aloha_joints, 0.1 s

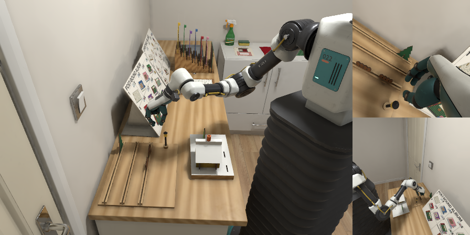R joints 2 35 108 14 -78 43, 446 -427 151, 2 5 -100, 84 -54 -1, 17, tips 15 31 124, 24 62 125, 6 62 125, -10 40 66, -21 39 60. Torso joints 457. Base. Camera 808 405 810, -39 -72 -57, -88 48 0
[0.035, 0.613, 1.891, 0.251, -1.364, 0.756, 0.17, 0.015, 0.031, 0.124, 0.024, 0.062, 0.125, 0.006, 0.062, 0.125, -0.010, 0.040, 0.066, -0.021, 0.039, 0.060, 0.457, 0.000, 0.000, 0.000]

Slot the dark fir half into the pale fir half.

[0.015, 0.621, 1.924, 0.246, -1.374, 0.773, 0.17, 0.015, 0.031, 0.124, 0.024, 0.063, 0.125, 0.006, 0.062, 0.125, -0.010, 0.040, 0.066, -0.021, 0.039, 0.060, 0.457, 0.013, -0.006, 0.037]
